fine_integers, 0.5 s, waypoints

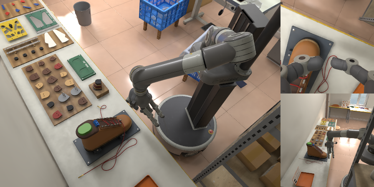R 546 244 176, -2 2 -100, -72 70 3, 12, tips 0 -19 158, 30 123 159, 0 16 160, -30 124 157. Base. Camera 701 771 1128, -16 -55 -82, -98 21 5
54556,24431,17628,12188,-28854,-433,1190,0,-1898,15845,3034,12298,15860,0,1623,16038,-3034,12442,15682,0,0,0

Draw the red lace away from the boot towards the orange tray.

56026,31485,11701,21738,-22019,-566,1268,0,-1908,15828,3034,12519,15675,0,1677,16033,-3034,12449,15674,10,0,-7
